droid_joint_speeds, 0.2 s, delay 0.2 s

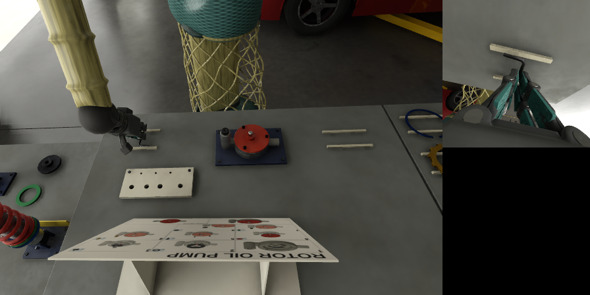R joints 138 30 -21 105 -11 -55 4, 506 -540 39, -44 25 -86, -49 -87 0, 5. Torso joints 667. Base. Camera 1091 -475 632, -55 20 -81, 42 91 -6

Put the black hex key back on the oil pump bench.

[-0.03, 0.02, 0.00, -0.01, 0.00, 0.03, -0.01, 1.00, 0.000, 0.000, 0.000, 0.00]
